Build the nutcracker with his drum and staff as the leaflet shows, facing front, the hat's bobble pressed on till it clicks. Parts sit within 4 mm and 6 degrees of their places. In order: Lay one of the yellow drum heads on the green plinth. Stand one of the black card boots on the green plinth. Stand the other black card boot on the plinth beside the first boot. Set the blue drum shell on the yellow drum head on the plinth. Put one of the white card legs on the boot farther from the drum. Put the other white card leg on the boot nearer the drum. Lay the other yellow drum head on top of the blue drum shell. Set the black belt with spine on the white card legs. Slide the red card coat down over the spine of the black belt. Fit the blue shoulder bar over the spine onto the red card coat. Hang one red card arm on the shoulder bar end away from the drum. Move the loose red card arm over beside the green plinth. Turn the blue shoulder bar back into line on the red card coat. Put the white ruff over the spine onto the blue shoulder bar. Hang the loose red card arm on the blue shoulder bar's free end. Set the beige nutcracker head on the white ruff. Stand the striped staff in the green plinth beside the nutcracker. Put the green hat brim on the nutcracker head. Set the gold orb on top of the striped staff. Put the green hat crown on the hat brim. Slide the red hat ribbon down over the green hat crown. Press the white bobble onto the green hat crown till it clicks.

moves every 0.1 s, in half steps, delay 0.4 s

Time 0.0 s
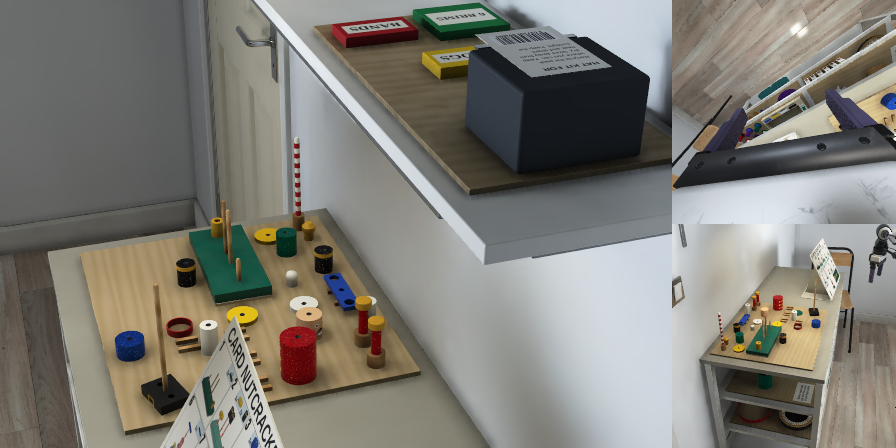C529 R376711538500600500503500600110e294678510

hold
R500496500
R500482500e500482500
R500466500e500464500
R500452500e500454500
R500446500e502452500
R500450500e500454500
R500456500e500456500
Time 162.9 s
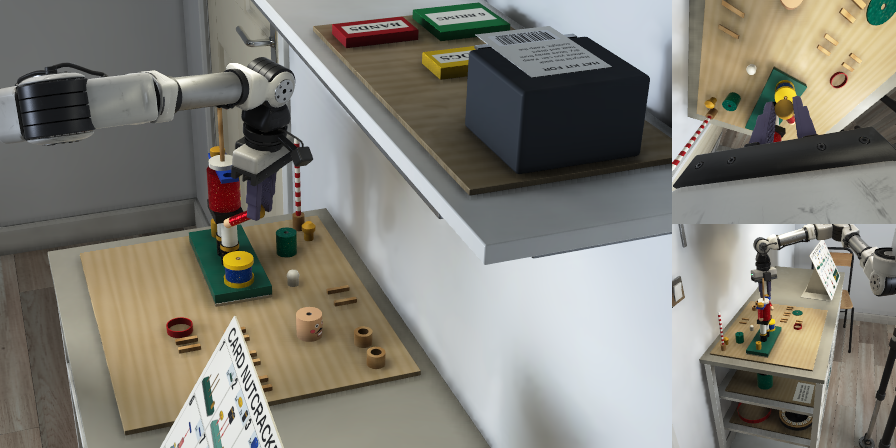C529 R468717653491599504455500411025e410643587

R502482504497466486500e491496489
R502484504497468486500
R500490504499480492500
hold
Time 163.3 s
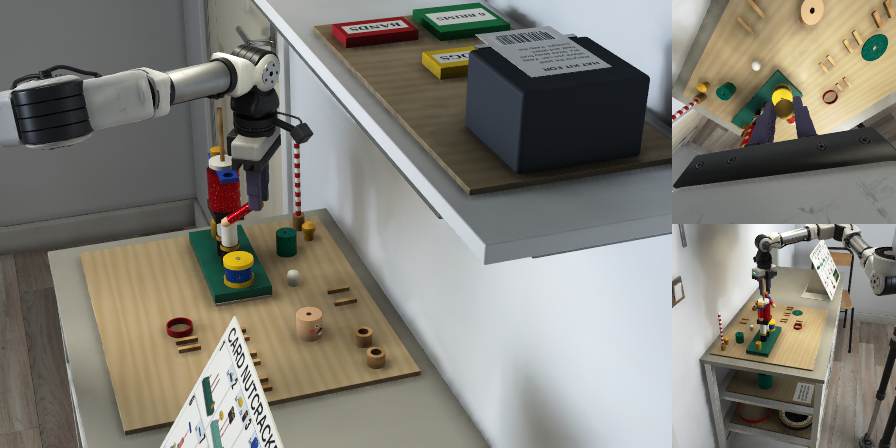C529 R468712654502600500484500401025e409644585

hold
hold
hold
R500492502500484494500
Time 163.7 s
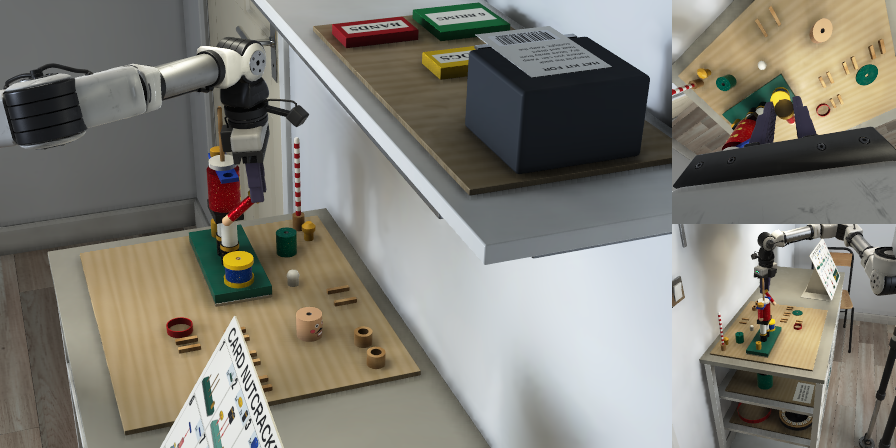C529 R468710654509600499499500400025e408643584

R502484506501470488500
R501480508503466484500
R499482508503464484500
R500482506503464486500
R499482508505464486500
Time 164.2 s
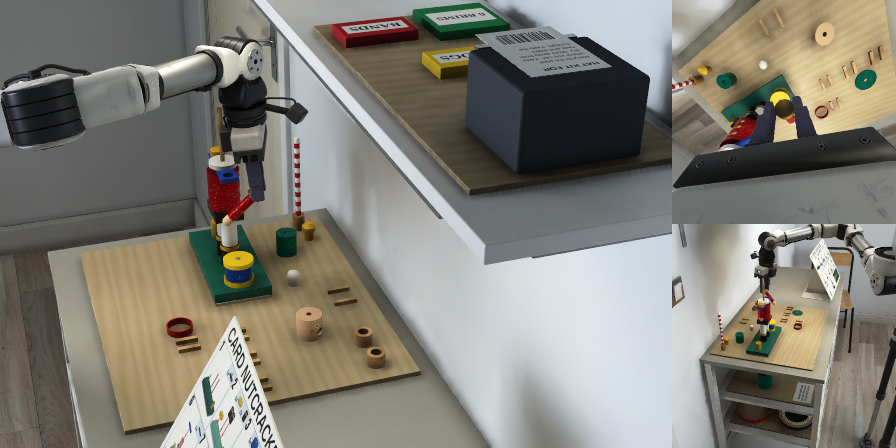C529 R468709655512599500507500400025e407643583

R499482510507464486500
R499482510507466486500
R499480510507466486500
R499482510507466486500
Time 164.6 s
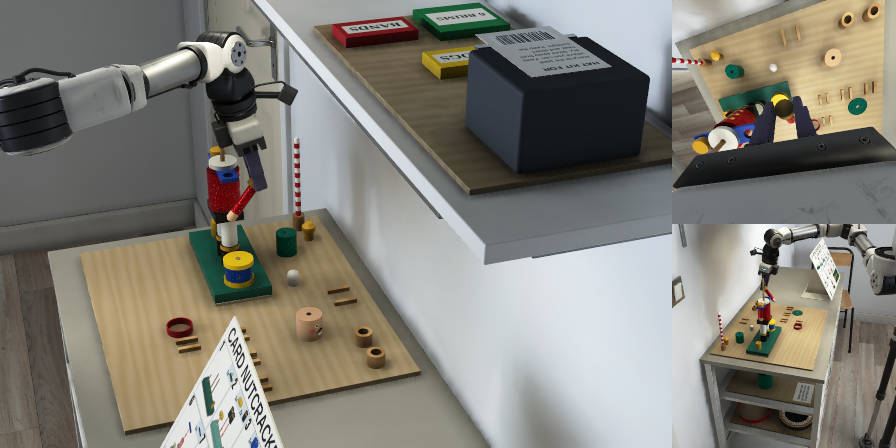C529 R468704657523597509536500407025e403643577

R497482510509464489500
R497482510511464489500
R497480512511464489500
R495480512511466491500
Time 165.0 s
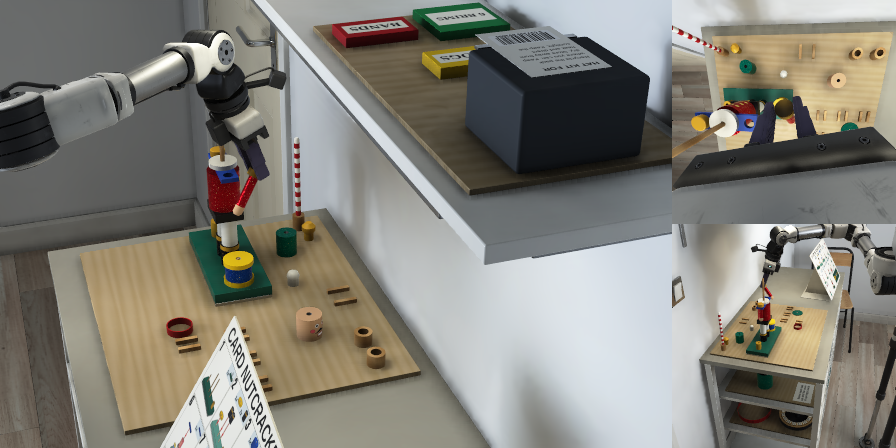C529 R468700659529594521559500419025e399646572

R495482512513466493500
R495482512513464493500
R495482512513464493500
R493482514515466493500
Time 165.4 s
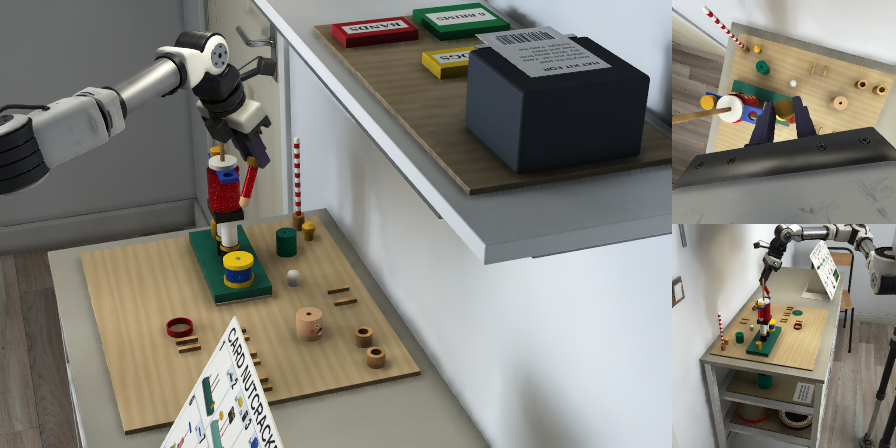C529 R467696661529589534577500436025e397652569

R491482513514466495500
R491482513514464495500
R491480513514464495500
R489482513514464497500
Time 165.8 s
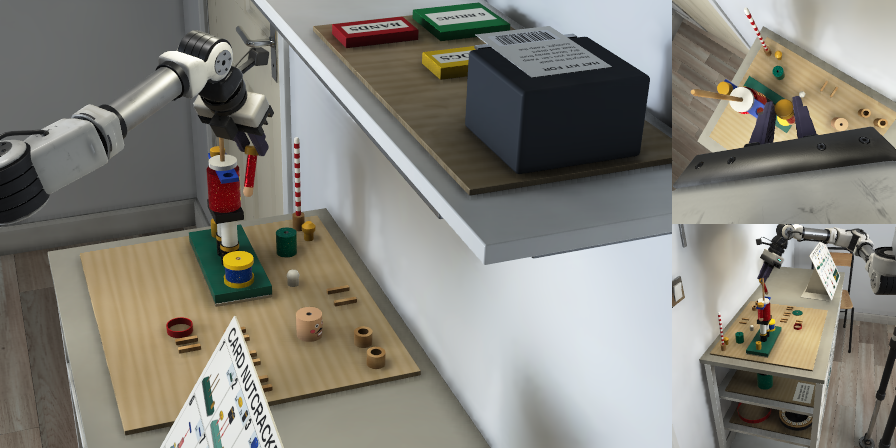C529 R466692664522584549591500458025e397660566

R489482513516464499500
R489484515516466499500
R487484515516466501500
R487486515514464501500
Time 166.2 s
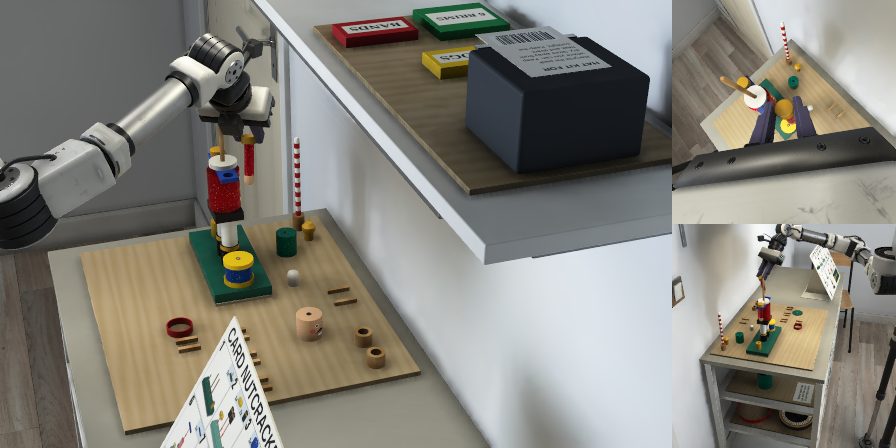C529 R464687667508577564599500487025e399671567

R487488515514466501500
R485490515514468503500
R487492511510476503500
R493496508506484502500
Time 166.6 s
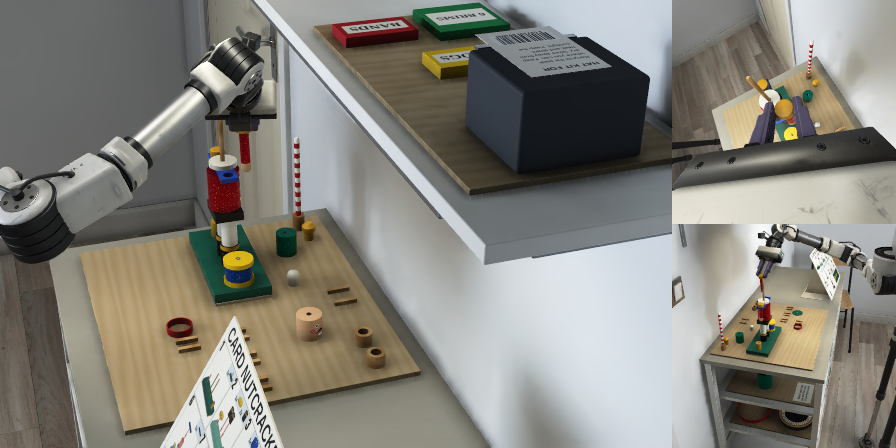C529 R461684670490569572599500514025e404677572

R498500504504492502500
hold
hold
hold
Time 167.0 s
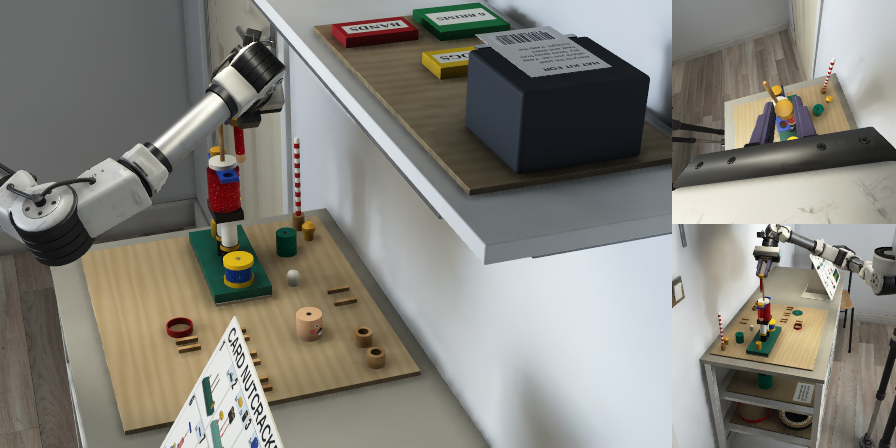C529 R458682672475563574595500532025e408681577

hold
R488506497
R478514493
R477518490
R480518493
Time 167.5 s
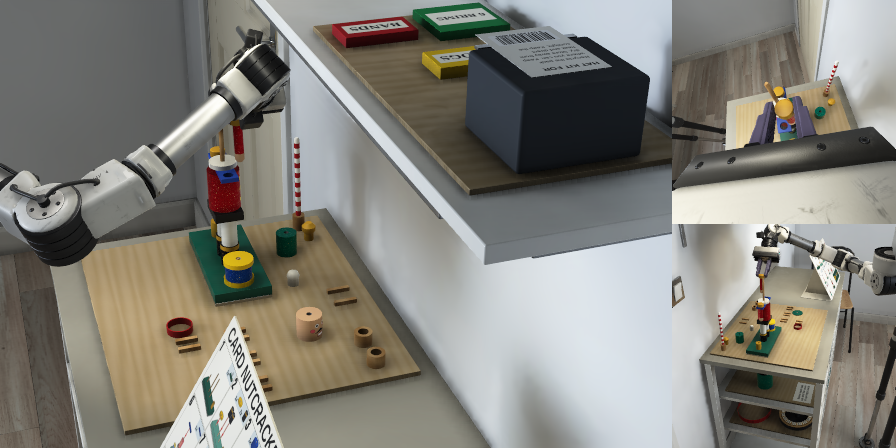C529 R458683672474562574594500533025e408681577

R488520495
R496520498
R500516500
R500512500
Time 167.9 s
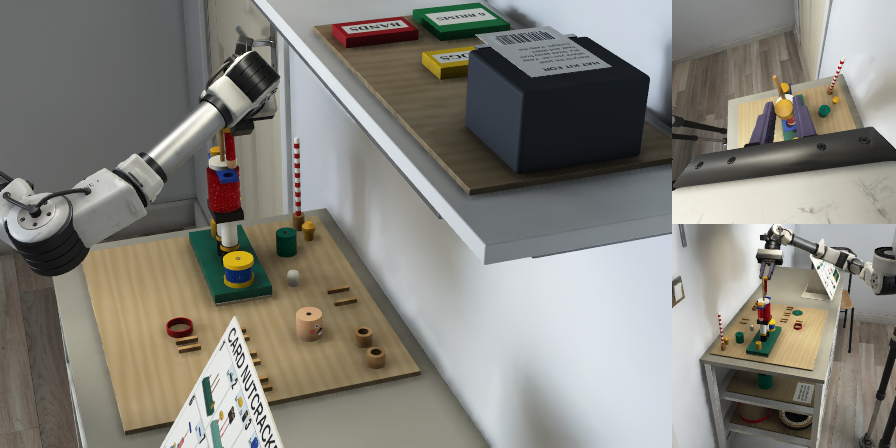C529 R454685671474562574594500533025e406683574

hold
R500502500
hold
hold
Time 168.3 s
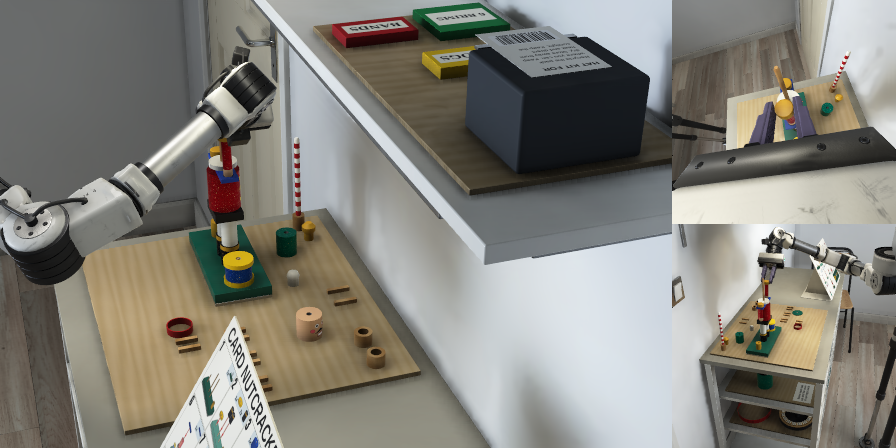C529 R453689670474562574594500533025e404687573

R500516500
R500536500
R500558500
R500570500
R500556500
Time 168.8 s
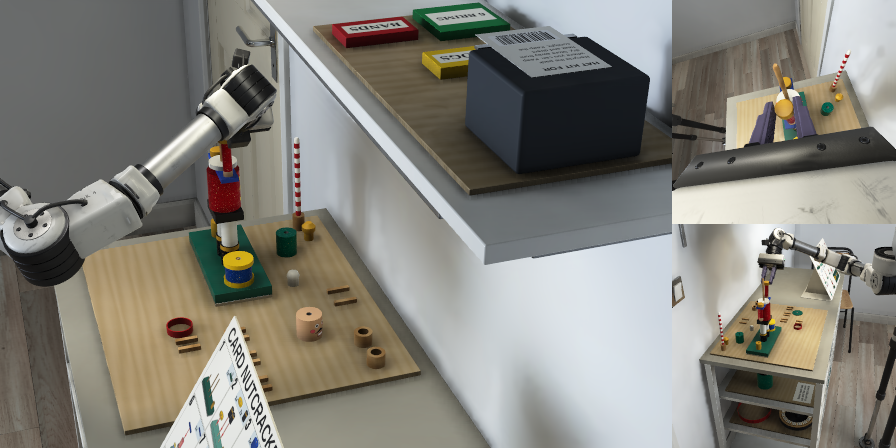C529 R453690670474562574594500533025e404687573

R500532500
R500514500
hold
hold
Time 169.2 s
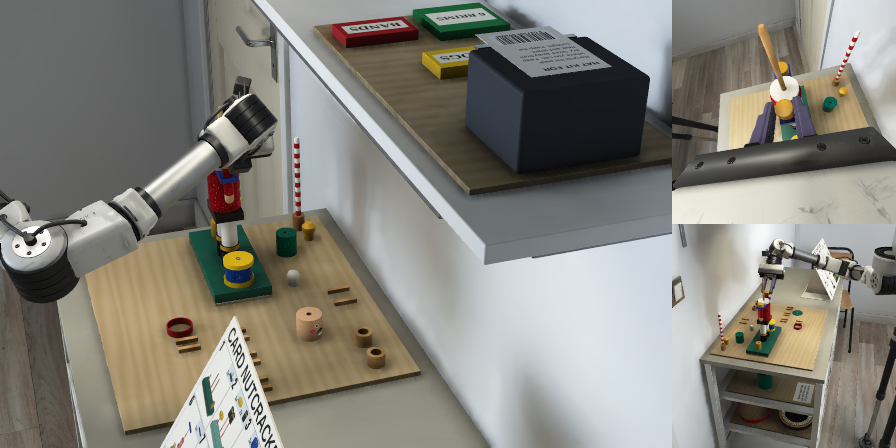C529 R453703670474562574594500533025e402693573

hold
R500500500500500498515
hold
hold
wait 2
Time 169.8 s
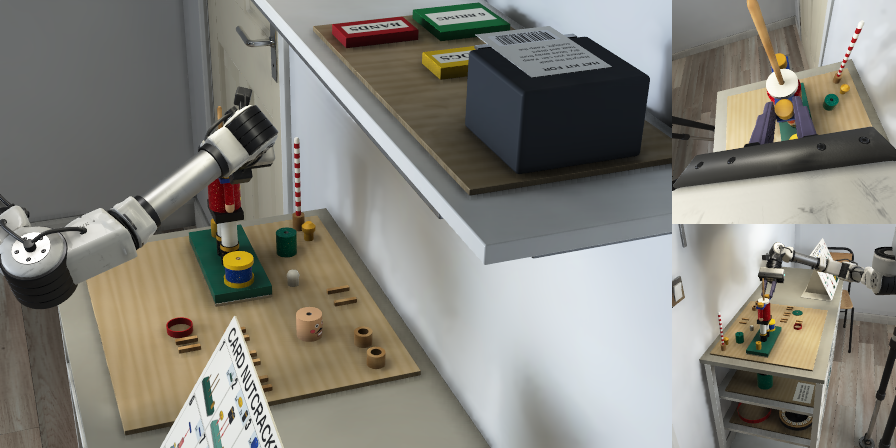C529 R453705670474562574594500533025e401696573

hold
hold
hold
R500484500
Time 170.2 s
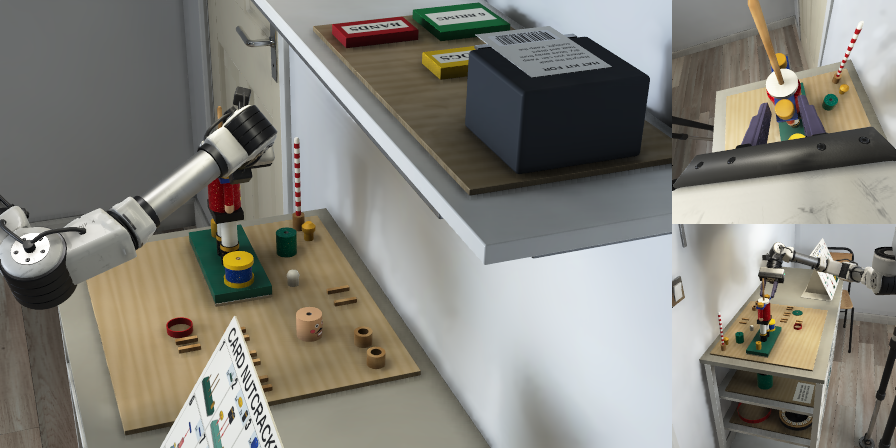C529 R453705670474562574594499533040e401696573

R500468498500500500516
R504464494
R509472491498502500500
R513484485498508500500
R517494481498514500500
R519500479496516500500
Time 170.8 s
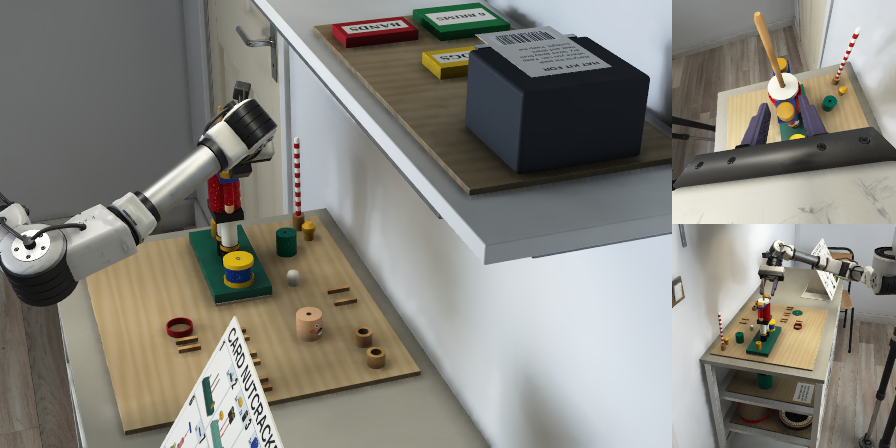C529 R453702670475562574594499533040e401694573

R521506479494518500500
R528518472494524500500
R532528464492532499500
R535536462490536499500
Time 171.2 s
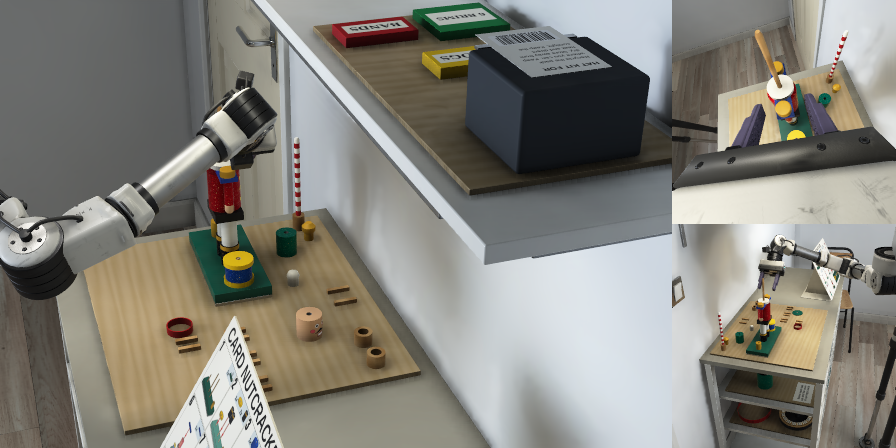C529 R456698667479563575596500528056e401691572

R534540464490536499500
R532544464490536499500
R530546464490536501500
R531546464490536501500
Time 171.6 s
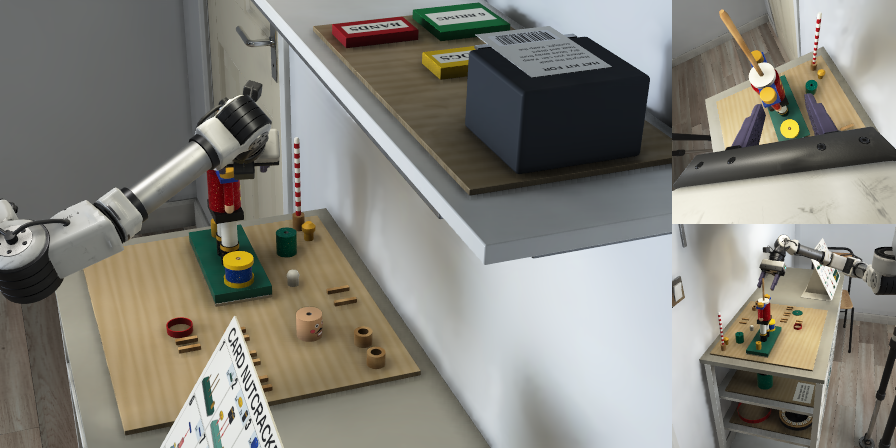C529 R462701661493567574600500510056e397690568

R531544464490536501500
R531546464490536503500
R531546464492536503500
R529546464492538503500
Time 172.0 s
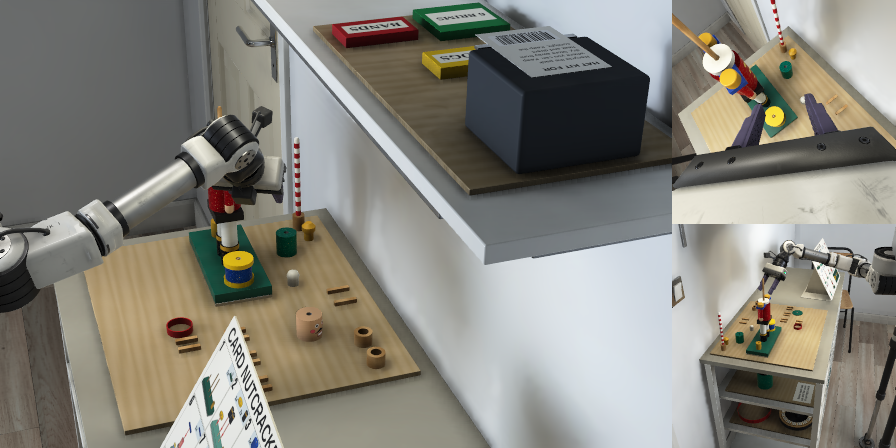C529 R470712653514573567598500479056e390691562

R529544464492538505500
R529544464492536505500
R529546462492536505500
R527546462491536507500
